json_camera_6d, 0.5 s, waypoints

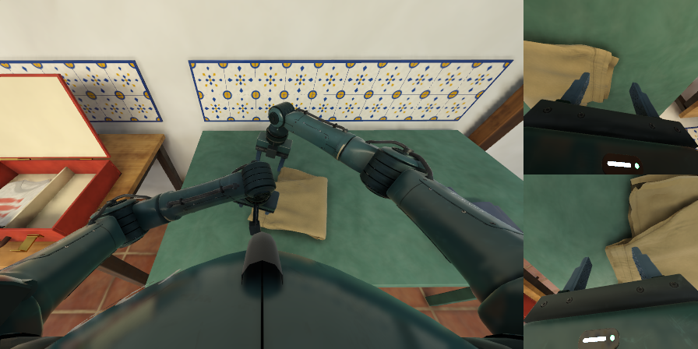R 26 -37 664, -15 63 76, 96 29 -5, 72. L -22 100 549, -7 43 90, -96 -27 5, 72. Base. Head 0 48. Camera 1382, 0 -67 -74
{"right": {"position": [0.026, -0.037, 0.664], "rotation": [0.248, -0.721, 0.647, 0.957, 0.286, -0.049], "gripper": 0.072}, "left": {"position": [-0.022, 0.100, 0.549], "rotation": [-0.259, 0.864, -0.433, -0.963, -0.265, 0.046], "gripper": 0.072}, "base": [0.000, 0.000, 0.000], "head": [0.002, 0.838]}

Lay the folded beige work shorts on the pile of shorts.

{"right": {"position": [0.026, -0.037, 0.664], "rotation": [0.249, -0.721, 0.647, 0.957, 0.287, -0.048], "gripper": 0.072}, "left": {"position": [-0.022, 0.100, 0.549], "rotation": [-0.259, 0.864, -0.433, -0.963, -0.266, 0.046], "gripper": 0.072}, "base": [-0.011, -0.076, 0.000], "head": [0.002, 0.838]}
